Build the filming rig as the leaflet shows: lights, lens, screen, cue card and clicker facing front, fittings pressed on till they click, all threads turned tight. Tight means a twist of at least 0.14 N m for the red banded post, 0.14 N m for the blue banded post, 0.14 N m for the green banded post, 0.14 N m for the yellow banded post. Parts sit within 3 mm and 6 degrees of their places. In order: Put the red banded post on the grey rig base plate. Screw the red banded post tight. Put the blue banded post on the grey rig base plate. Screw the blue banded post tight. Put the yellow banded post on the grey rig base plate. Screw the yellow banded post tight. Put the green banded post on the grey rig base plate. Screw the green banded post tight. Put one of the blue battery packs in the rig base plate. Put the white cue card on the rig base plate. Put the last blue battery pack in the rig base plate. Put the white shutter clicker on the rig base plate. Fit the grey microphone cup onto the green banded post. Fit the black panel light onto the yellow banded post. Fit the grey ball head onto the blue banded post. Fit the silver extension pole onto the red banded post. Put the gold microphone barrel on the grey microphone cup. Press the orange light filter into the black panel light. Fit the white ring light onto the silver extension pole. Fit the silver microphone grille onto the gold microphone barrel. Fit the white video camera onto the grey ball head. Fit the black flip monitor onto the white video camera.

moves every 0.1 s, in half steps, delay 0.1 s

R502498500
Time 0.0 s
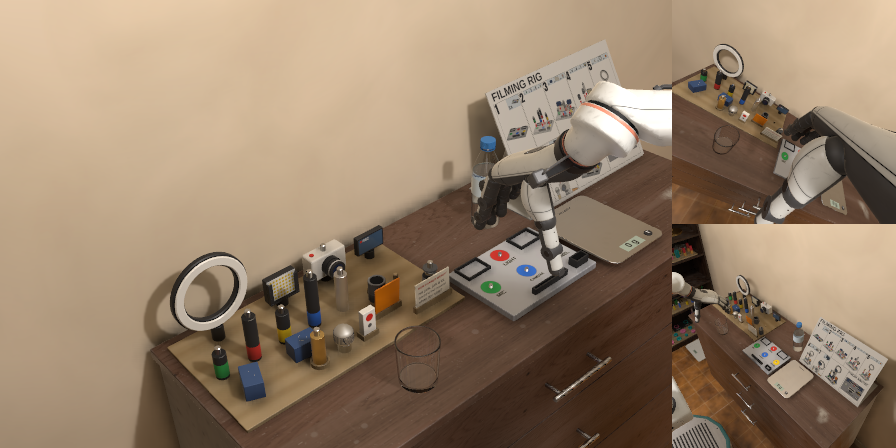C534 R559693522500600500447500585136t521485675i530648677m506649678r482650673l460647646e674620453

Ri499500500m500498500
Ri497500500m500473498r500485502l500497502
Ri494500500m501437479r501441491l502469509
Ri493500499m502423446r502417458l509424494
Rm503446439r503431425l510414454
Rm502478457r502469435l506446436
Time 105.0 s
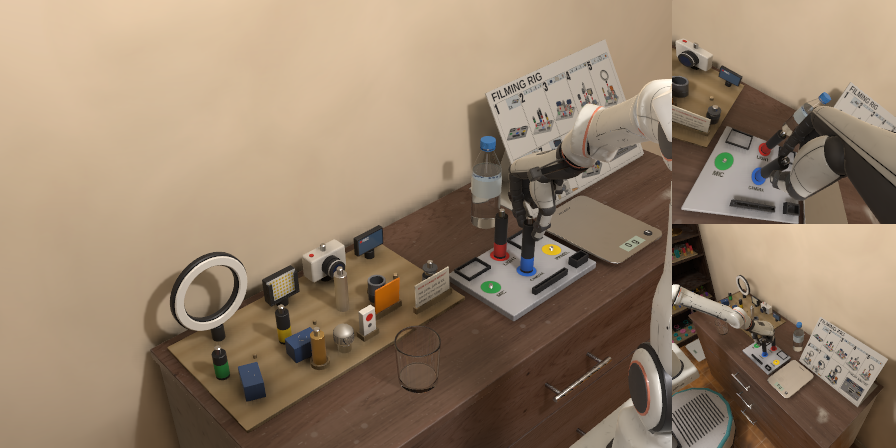C534 R580733590499600500460499592014t521542677i523590678m510563599r486559588l469557580e602621470

Rt484508500i514492500
Rt491509500i509492500
Rt499509499i501492499
Rt506509499i496491498
Rt507509499i494491498
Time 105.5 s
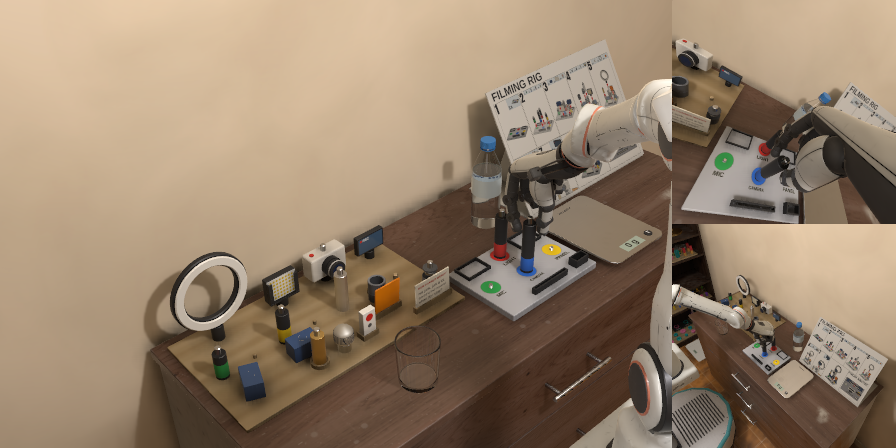C534 R580733590499600500460499592000t503551676i540581678m510563599r486559588l469557580e602621470

Rt508505500i496494499
Rt508504500i496495498
Rt509504500i495496498
Rt511504499i494496498
Rt512504498i493495497
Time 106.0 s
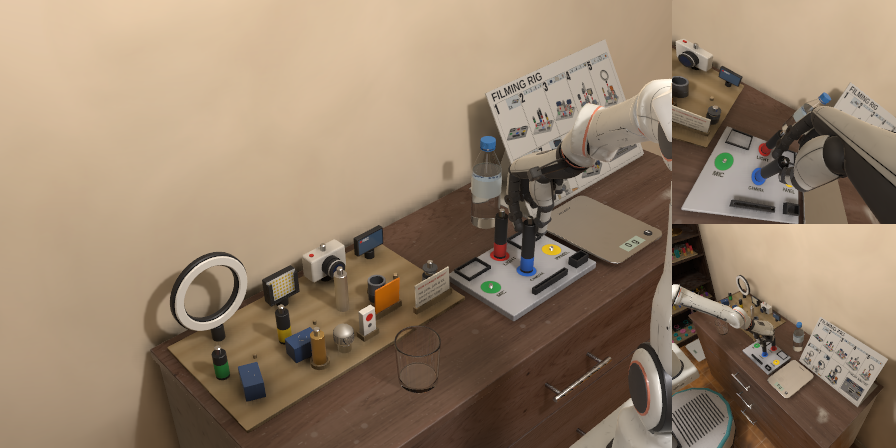C534 R580733590499600500460499592000t506551677i535581678m510563599r486559588l469557580e602621470

Rt513505498i493494497
Rt512507498i493493497
Rt511508498i495492498
hold
Rt503499499i498501499
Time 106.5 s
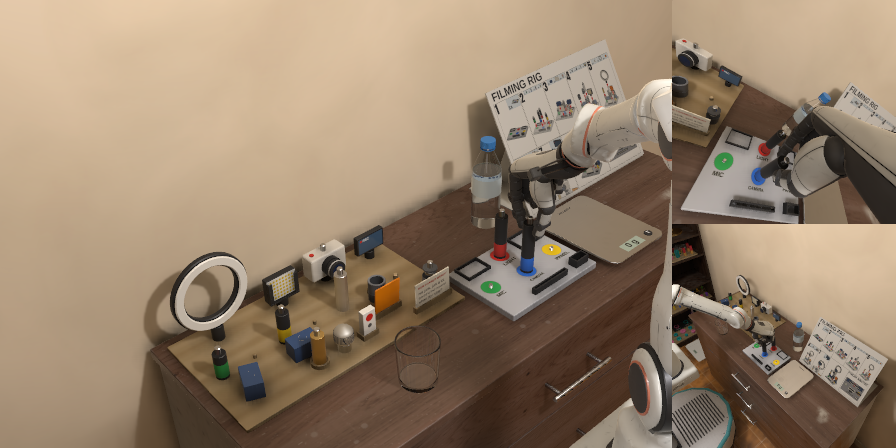C534 R580733591499600500460499592008t518545677i524587678m510563599r486559588l469557580e602621470

Rt502496499i499504499
Rt500496499i500504499
Rt494498500i506502500
Rt487503500i512498500
Rt484507500i516493500
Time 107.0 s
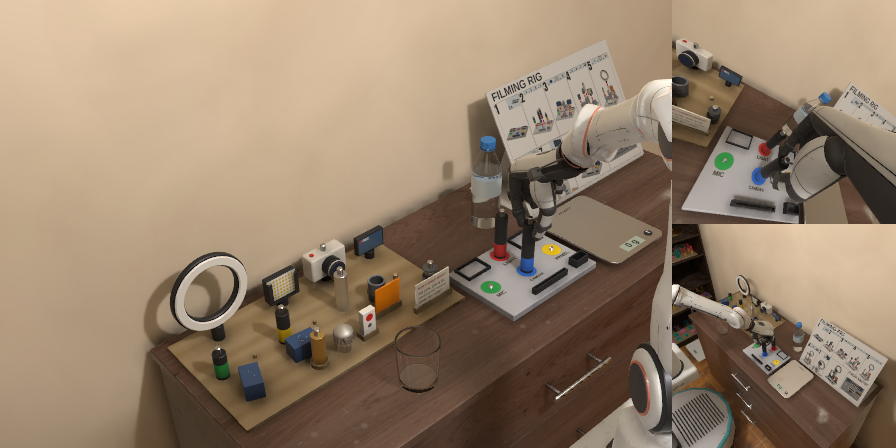C534 R580733590499600500460499592014t519541676i524591678m510563599r486559588l469557580e602621470

Rt488509500i512491500
Rt496509500i504492500
Rt503509500i497491499
Rt507509499i494491498
Rt508506500i496494498
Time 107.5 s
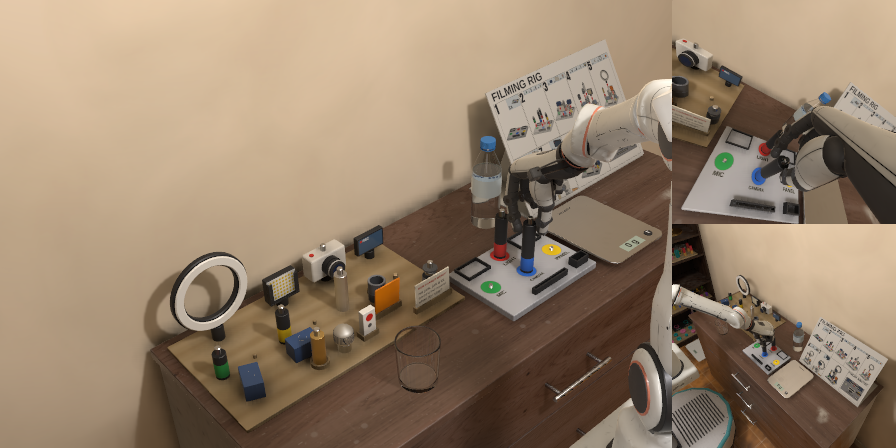C534 R580733590499600500460499592000t504552677i539580678m510563599r486559588l469557580e602621470

Rt508505500i496495498
Rt509504499i496495498
Rt510504499i494496498
Rt511504498i493495497
Rt512505498i493495497
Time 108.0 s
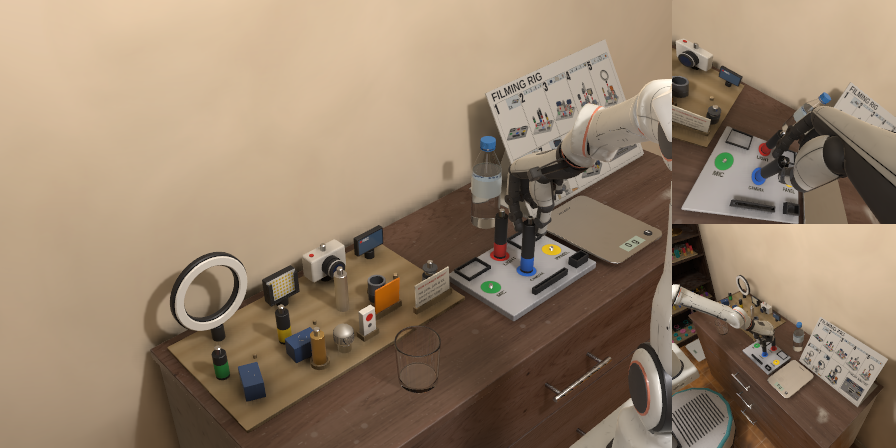C534 R580733590499600500460499592001t508550677i534582679m510563599r486559588l469557580e602621470

Rt512506498i493494497
Rt511508497i494493497
Rt509509497
Rt504500500i497500500
Rt502497500i499503500
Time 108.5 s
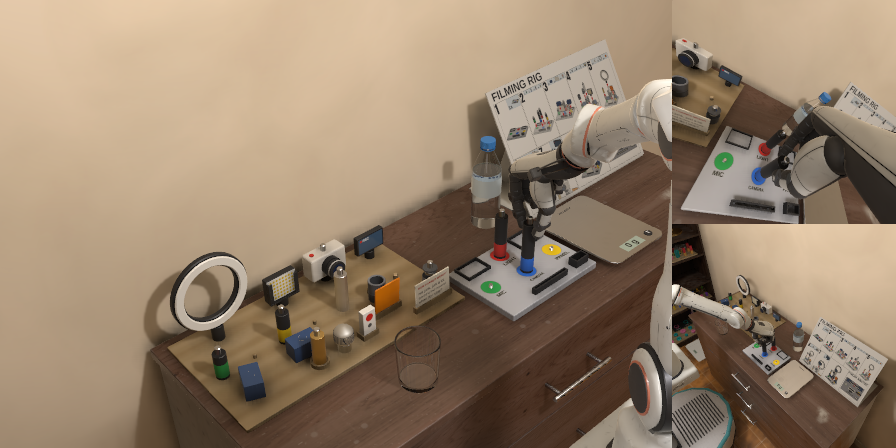C534 R580733591499600500460499592008t519545677i523587678m510563599r486559588l469557580e602621470

R500498498t502496500i500504500
Rt497497500i504503500
Rt490501500i510500500
Rt484506500i514495500
Rt485509500i514492500
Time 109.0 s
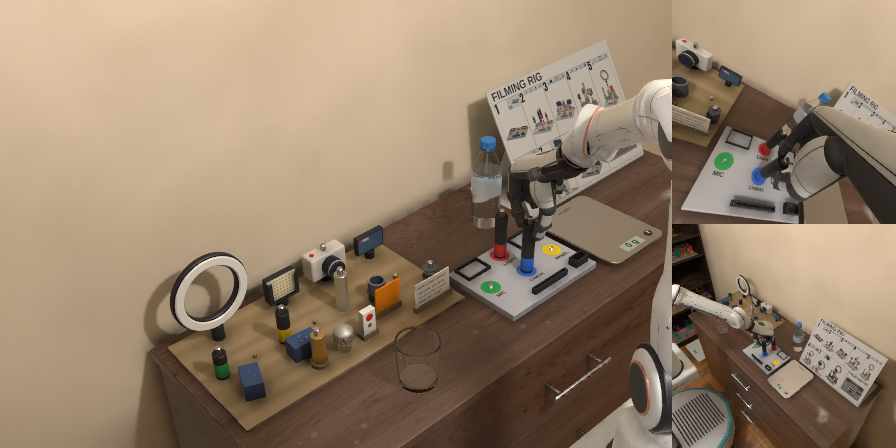C534 R580733590499600500460499592014t517541677i527591678m510563599r486559588l469557580e602621470

Rt492509499i507492499
Rt501509499i500491499
Rt506509499i495490498
Rt508508499i495491498
Rt508505500i496494498
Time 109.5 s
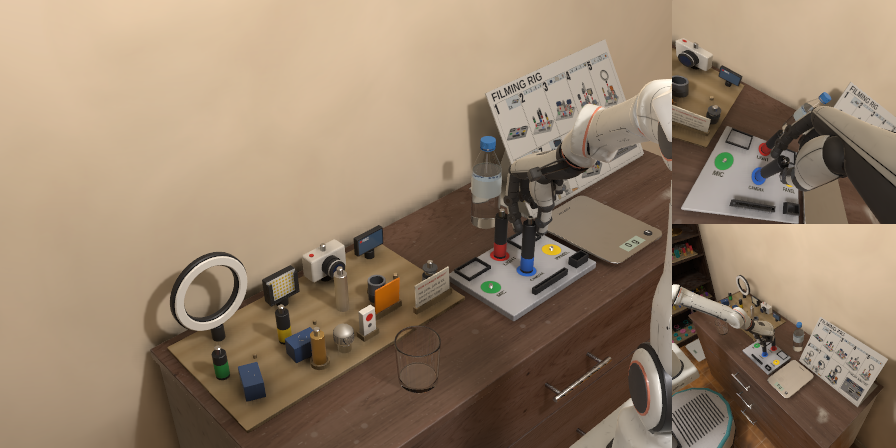C534 R580733590499600500460499592000t505553676i538580678m510563599r486559588l469557580e602621470

Rt509504500i496495498
Rt510503499i495496497
Rt511503499i494496498
Rt512504498i493495497
Rt512505498i492494497
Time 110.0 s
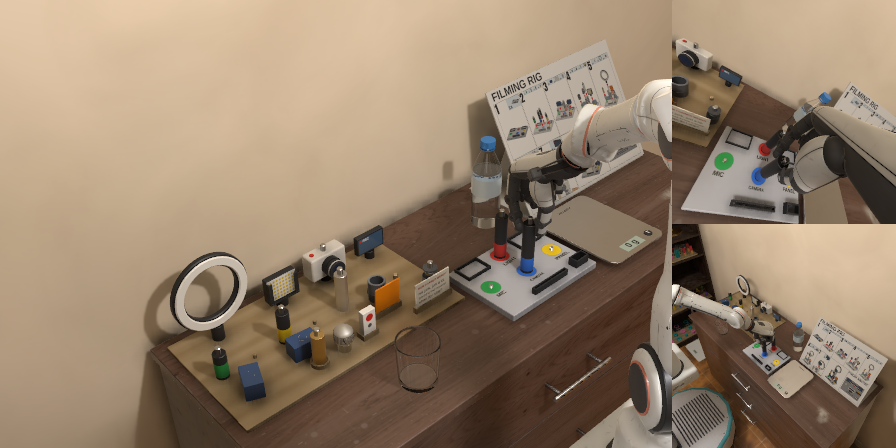C534 R580733590499600500460499592002t508549676i534583678m510563599r486559588l469557580e602621470

Rt512507498i493493497
Rt511508498i495492498
hold
Rt503498500i498502500
Rt501496499i499504499
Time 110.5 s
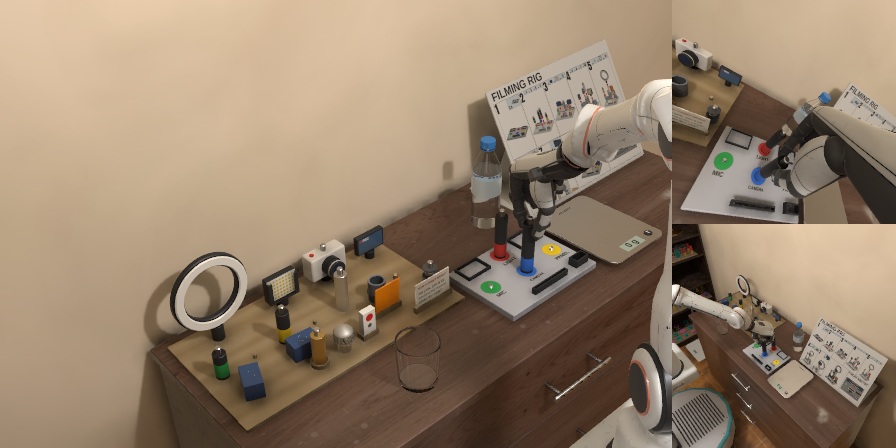C534 R580733591499600500460499592009t520545677i523587678m510563599r486559588l469557580e602621470

Rt499496499i502504499
Rt493499500i508501500
Rt486503500i513497500
Rt484508500i515493500
Rt489509500i510492500
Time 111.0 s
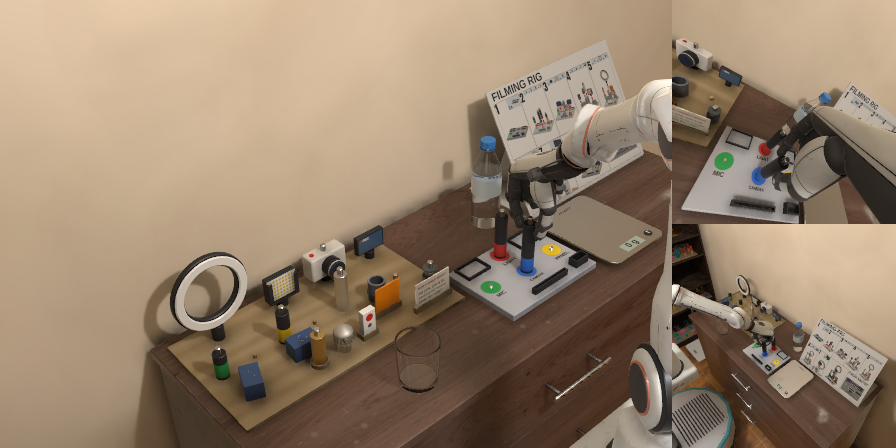C534 R580733590499600500460499592013t513542677i530590678m510563599r486559588l469557580e602621470

Rt498509500i503492500
Rt505509499i497491498
Rt507509499i494490498
Rt507505500i495494499
Rt508504500i496495498
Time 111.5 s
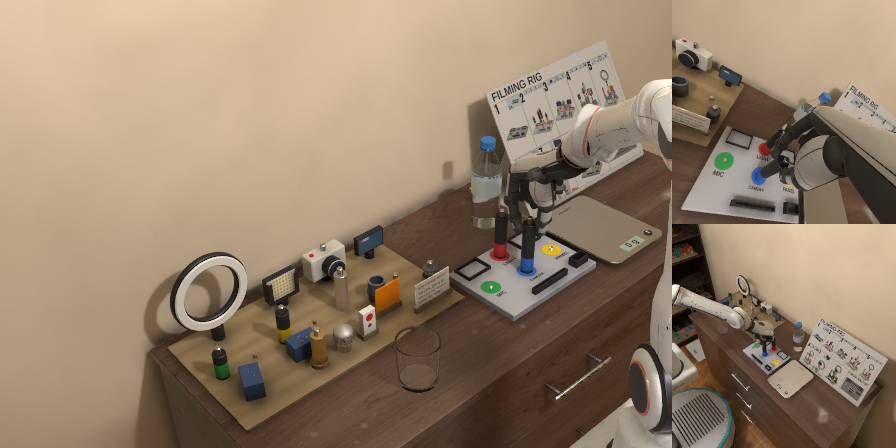C534 R580733590499600500460500592000t505553676i538580678m510563599r486559588l469557580e602621470

Rt509504499i495495497
Rt510504498i494496497
Rt511504498i493495497
Rt512505498i493494497
Rt512507498i494493497
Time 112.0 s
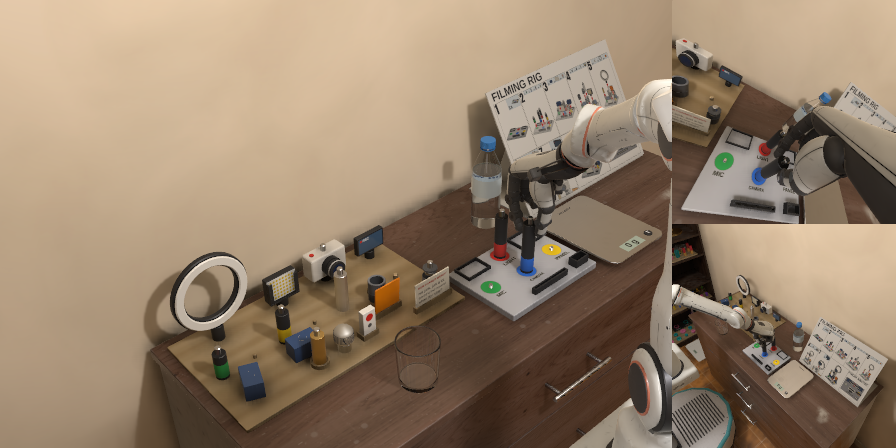C534 R580733590499600500460499592004t510548676i531584678m510563599r486559588l469557580e602621470

Rt511508498i495492498
Ri497492498
R500498498t504499500i497501500
Rt502496499i499504499
Rt501496499
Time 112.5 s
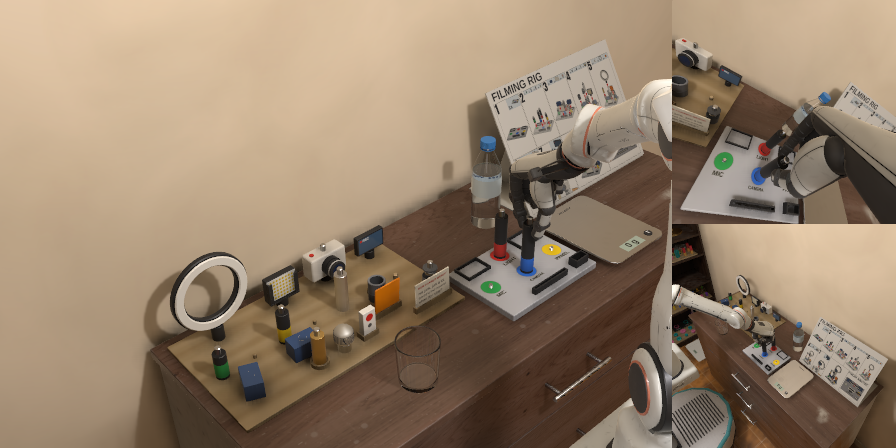C534 R580733591499600500460499592009t520545677i523587678m510563599r486559588l469557580e602621470

Rt495498500i505502500
Rt488502500i511499500
Rt484507500i515494500
Rt486509500i513492500
Rt494509500i506492500
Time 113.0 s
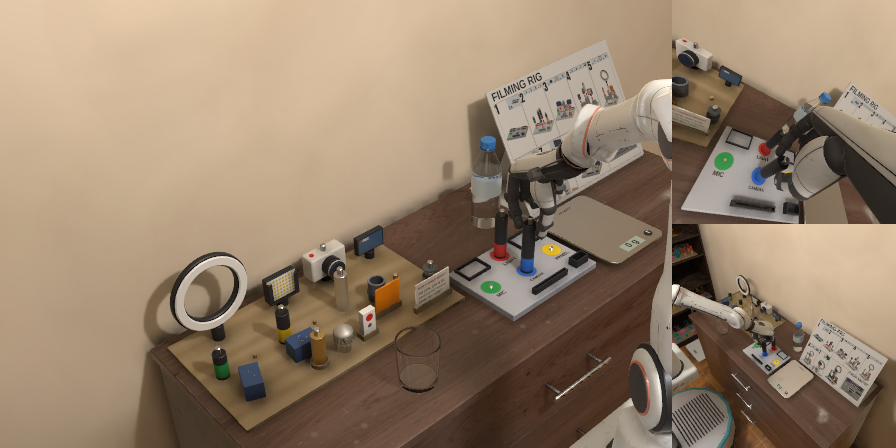C534 R580733590499600500460499592011t510544676i534588678m510563599r486559588l469557580e602621470

Rt502509500i499491499
Rt507509499i494490498
Rt508506500
Rt508504499i496495498
Rt509504500i496495498
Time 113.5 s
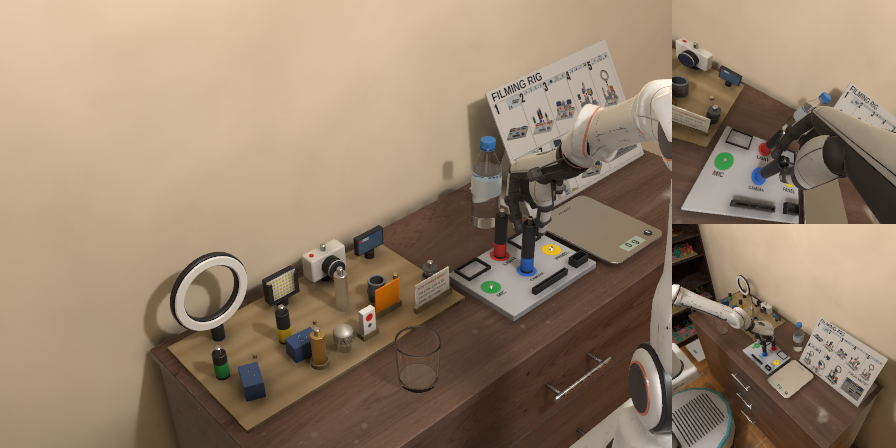C534 R580733590499600500460499592000t505553677i537580678m510563599r486559588l469557580e602621470

Rt510504499i495496498
Rt511504498i494496497
Rt512504498i493495497
Rt512506498i492494497
Rt511507498i493493498
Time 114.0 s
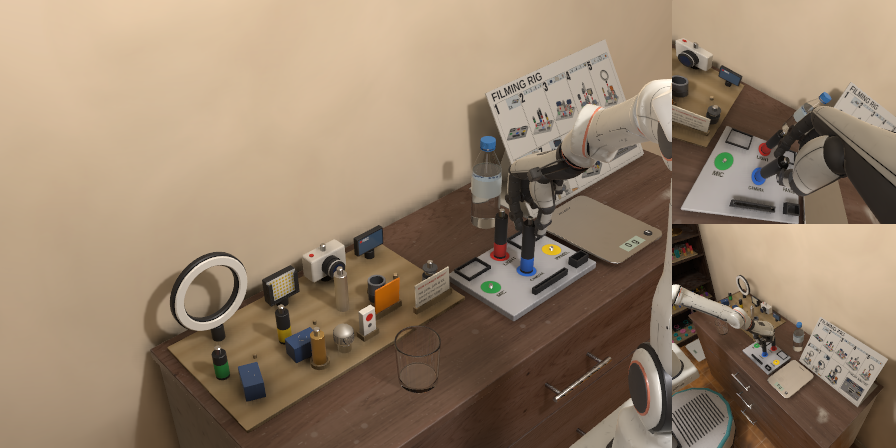C534 R580733591499600500460499592005t511547676i531585678m510563599r486559588l469557580e602621471

Rt510508498i495492498
Rt505500500i497500500
Rt503498499i499502499
Rt502496499i500504499
Rt498497499i503503499
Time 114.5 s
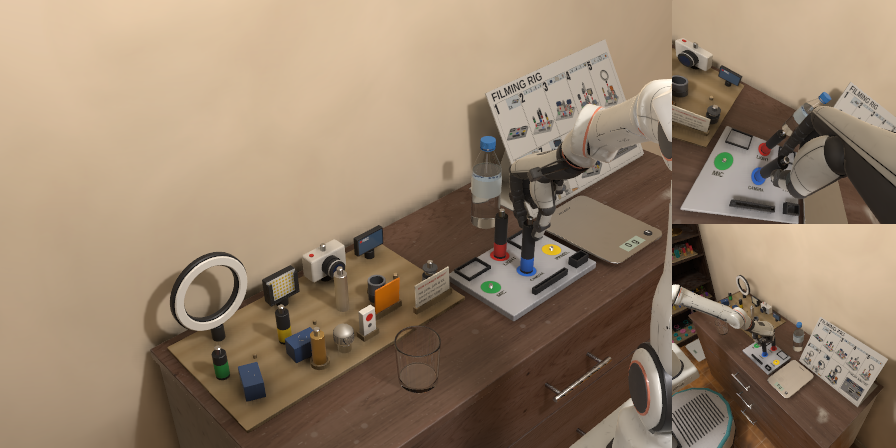C534 R580733591499600500460499592011t521544677i522588678m510563599r486559588l469557580e602621470

Rt491500500i509501500
Rt485505500i514496500
Rt484509500i514492500
Rt490509500i508492500
Rt499509500i501492500
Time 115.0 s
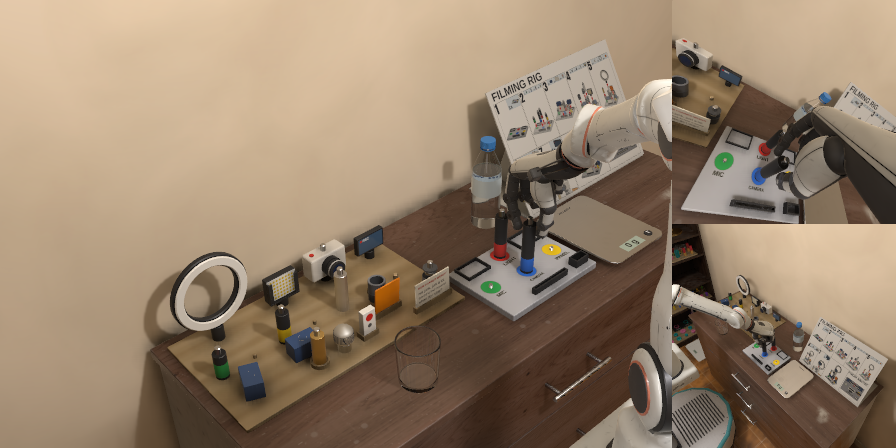C534 R580733590499600500460499592008t507546676i537586678m510563599r486559588l469557580e602621470

Rt506509500i496491499
Rt508509499i495491498
Rt508505500i496494498
Ri496495498
Rt509503499i495495497
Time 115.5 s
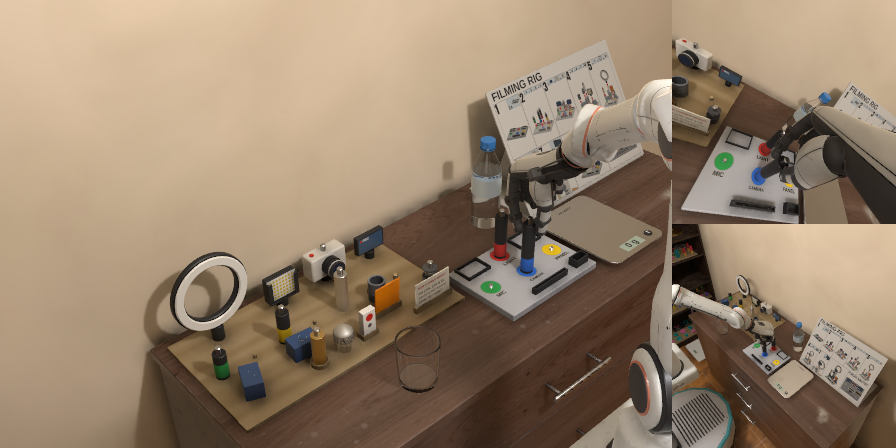C534 R580733590499600500460499592000t505553677i537580678m510563599r486559588l469557580e602621470

Rt511503498i494495497
Rt512504498i493495497
Rt513505498i493494497
Rt512506498i493493497
Rt511508498i495492498
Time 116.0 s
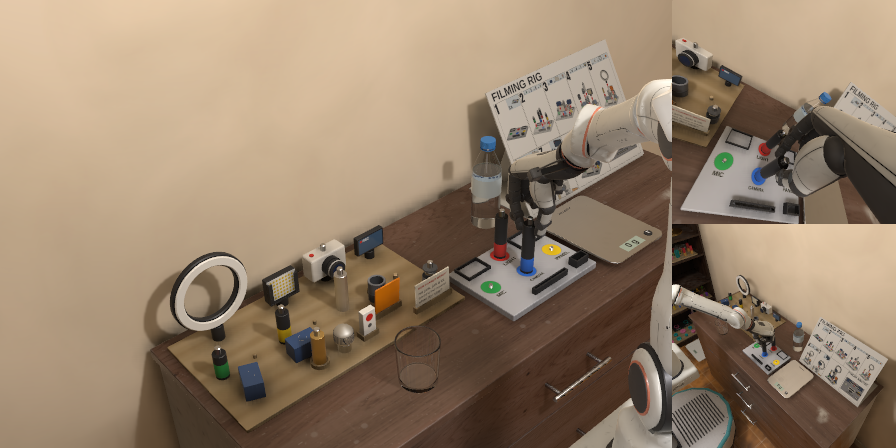C534 R580733591499600500460499592006t513547677i529585678m510563599r486559588l469557580e602621471

Ri497492498
Rt504499500i498501500
Rt502496499i499504499
Rt500496499i500504499
R500500498t494498500i506502500
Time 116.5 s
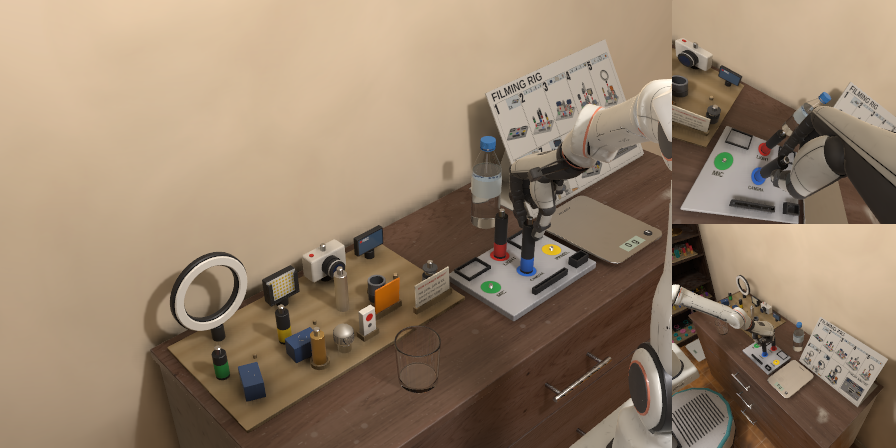C534 R580733591499600500460499592011t521543677i522589678m510563599r486559588l469557580e602621470

Rt487503500i512498500
Rt484508500i516493500
Rt488509500i512491500
Rt496509500i504492500
Rt503509500i497491499
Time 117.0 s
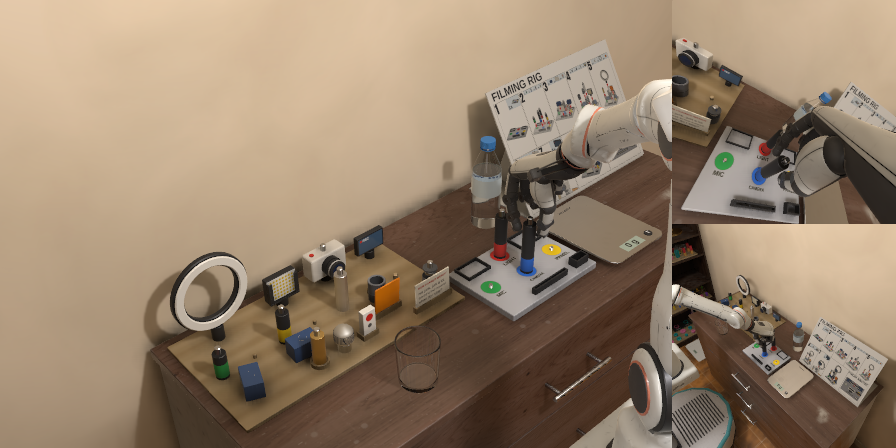C534 R580733590499600500460499592005t504548676i539584678m510563599r486559588l469557580e602621471

Rt507509499i494491498
Rt508505500i496494498
Ri496495498
Rt509504499i496495497
Rt510504499i494495498
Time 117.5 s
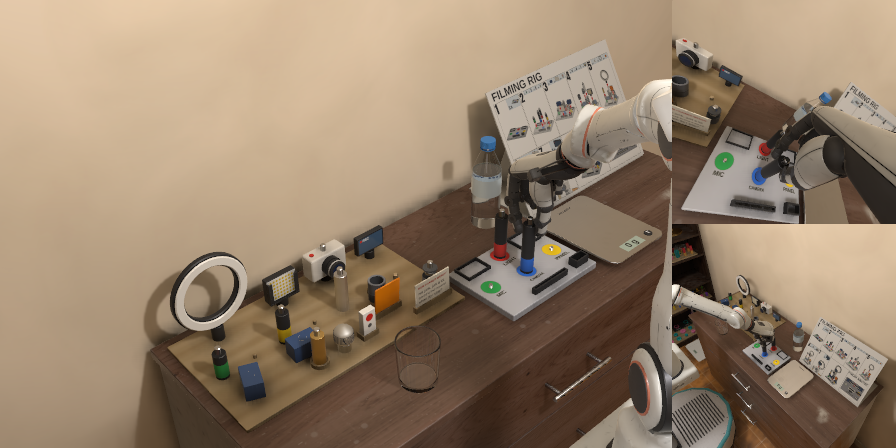C534 R580733590499600500460499592000t506552677i537580678m510563599r486559588l469557580e602621471

Rt511504498i493495497
Rt512505498i493495497
Rt512506498i493494497
Rt511507498i494493498
Rt510508498i496492498
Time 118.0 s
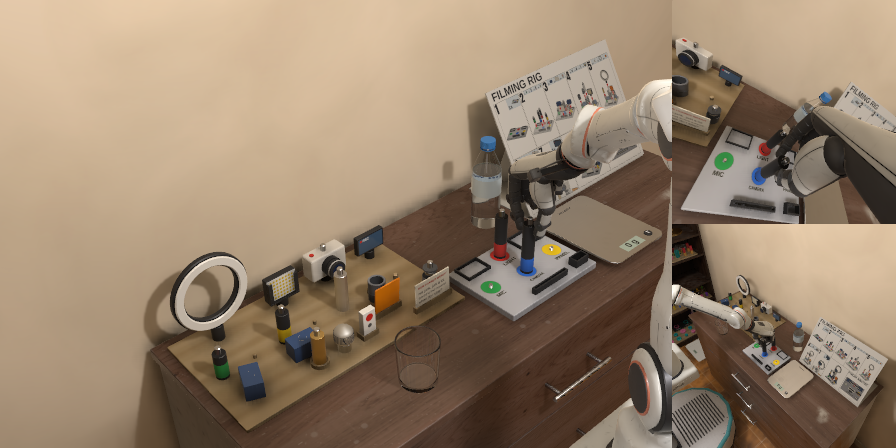C534 R580733591499600500460499592007t515546677i527586678m510563599r486559588l469557580e602621471

Rt504500500i497500500
Rt502497499i499503499
Rt501496499i500504499
Rt497497499i504503499
Rt490500500i510500500
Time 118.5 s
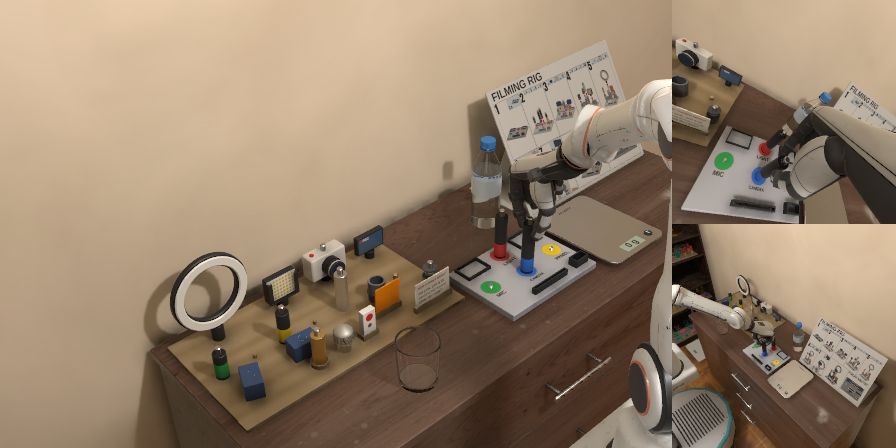C534 R580733590499600500460499592012t521543676i522589678m510563599r486559588l469557580e602621471

Rt484506500i514495500
Rt485509500i514492500
Rt492509500i507491500
Rt501509500i500491500
Rt507509499i495491498
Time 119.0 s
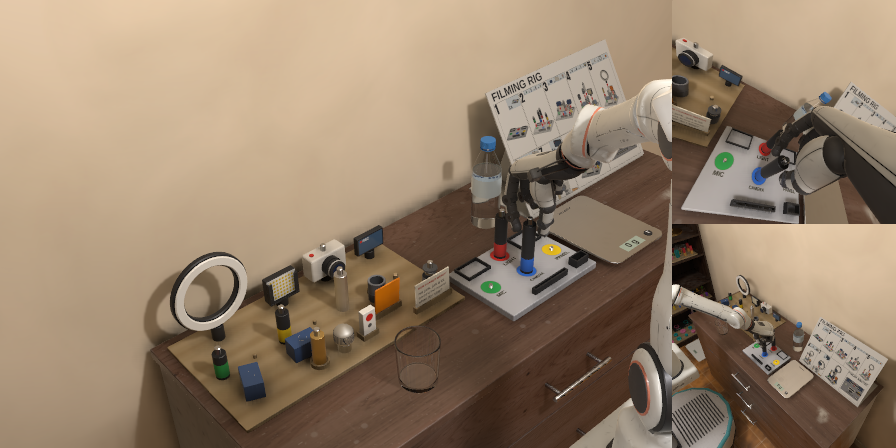C534 R580733590499600500460499592003t503549676i540583678m510563599r486559588l469557580e602621471

Rt508508499i495491498
Rt508505500i496494498
Ri496495498
Rt510504499i495496497
Rt511504498i494496497
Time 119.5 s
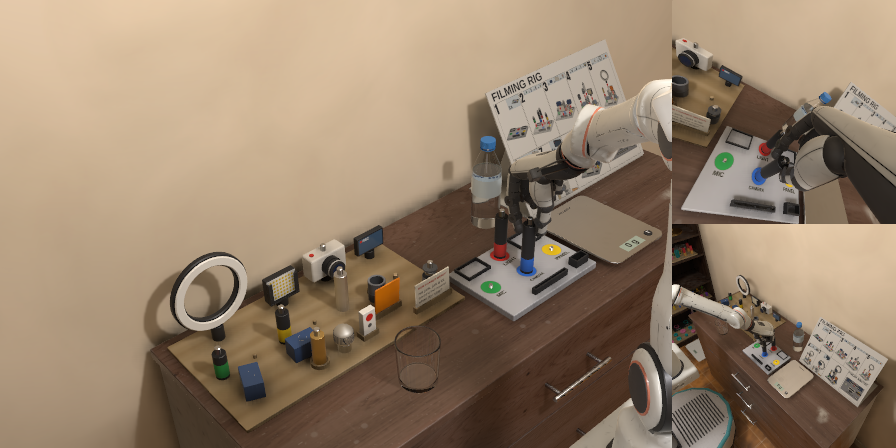C534 R580733590499600500460499592000t506552677i536581678m510563599r486559588l469557580e602621471

Rt513504498i493495497
Rt512505498i492494497
Rt512507498i493493497
Rt510508498i495492498
hold
